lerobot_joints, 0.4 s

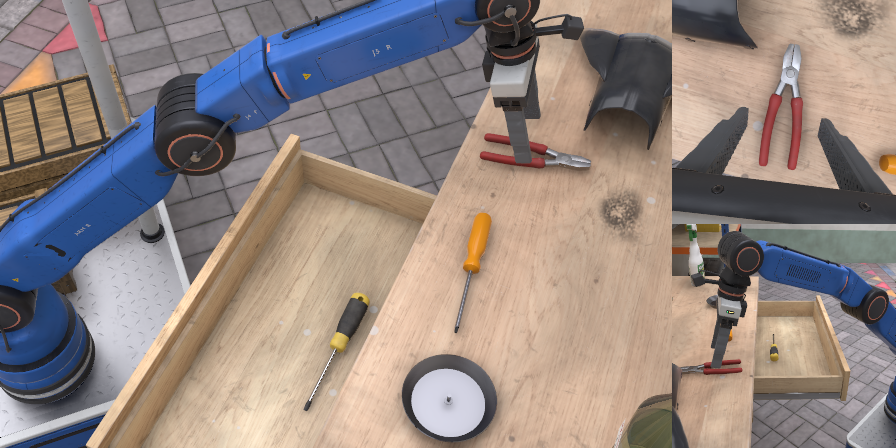R joints -75 43 26 -5 95 20, 542 830 213, 16 23 -96, 80 -59 -1, 85. Camera 1285 255 1191, -56 19 -80, 35 94 -2
{"j1.pos": -74.7, "j2.pos": 43.3, "j3.pos": 26.0, "j4.pos": -5.3, "j5.pos": 95.3, "j6.pos": 20.0, "grip.pos": 66}

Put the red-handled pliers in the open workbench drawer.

{"j1.pos": -74.3, "j2.pos": 43.5, "j3.pos": 29.9, "j4.pos": -5.2, "j5.pos": 91.1, "j6.pos": 19.9, "grip.pos": 66}
